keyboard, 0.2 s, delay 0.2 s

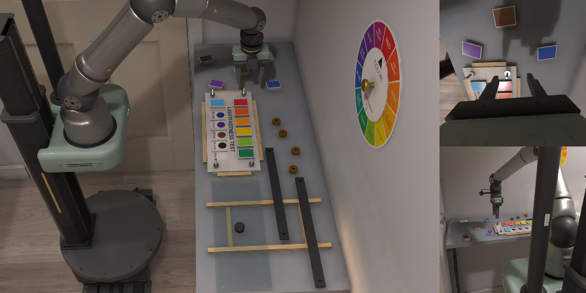R 95 1025 1186, -1 100 0, 100 1 10, 61. Base. Camera 1103, 0 75 66, 100 0 0

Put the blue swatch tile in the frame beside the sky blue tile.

> d29 f9 w16 q1
